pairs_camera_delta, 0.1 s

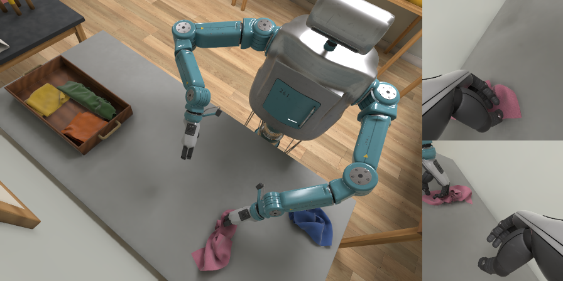R -84 42 895, -15 57 81, -24 78 -58, 32, tips 15 23 124, 21 71 125, 4 71 125. L 94 328 955, -12 47 87, 94 -23 26, 12, tips 16 -37 121, 21 -61 123, 4 -65 123. Base. Camera 1792, 12 -47 -87

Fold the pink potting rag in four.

R: position x=+0 y=+0 z=+0 grip=+1 thumb thumb_x=+0 thumb_y=+0 thumb_z=+0 index index_x=+0 index_y=+0 index_z=+0 middle middle_x=+0 middle_y=+0 middle_z=+0 | L: position x=+1 y=+2 z=+3 rotation rx=+0.1 ry=+0.2 rz=-0.1 thumb thumb_x=+0 thumb_y=+5 thumb_z=+1 index index_x=+0 index_y=-3 index_z=+1 middle middle_x=+0 middle_y=-1 middle_z=+1
